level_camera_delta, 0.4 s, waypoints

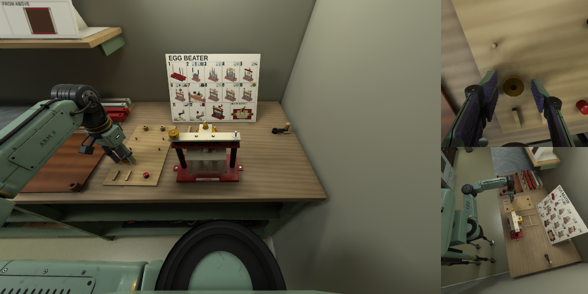R -363 442 342, 0 100 0, 97 0 -26, 48. Base. Head 0 48. Camera 474, 0 74 67, 100 0 0

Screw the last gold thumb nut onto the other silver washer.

R500500500500500500467 B500500500 E500500
